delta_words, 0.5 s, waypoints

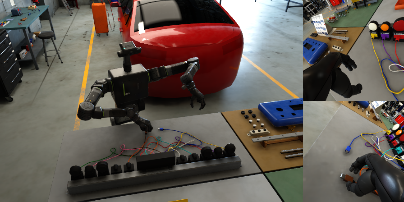R -81 1155 1364, 3 99 13, 99 -2 -11, 28, tips 15 26 124, 23 68 125, 6 70 125, -9 41 66, -21 39 59. L 297 975 1393, -7 99 -12, -89 -1 45, 44, tips 16 -17 124, 24 -76 125, 6 -76 125, -10 -40 66, -22 -39 60. Base. Camera 1191, -2 55 84, 100 3 0

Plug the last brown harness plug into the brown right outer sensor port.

R down 19 away 1 tipaway 0 open 1t500498501i500500500m500498500r499500500l500500500 L right 1 close 1t500500500i500500500m500500500r500500500l500499500 B500500500
